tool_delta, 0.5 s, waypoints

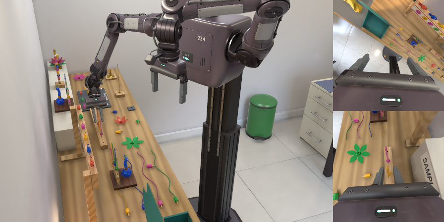R -359 980 1602, 19 76 -61, -95 -1 -32, 26. L 7 523 1020, 0 100 0, -73 0 68, 110. Base. Camera 1083, 0 50 87, 100 0 0

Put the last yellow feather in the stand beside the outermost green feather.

R501499503500500500500 L499500501500500500500 B500500500
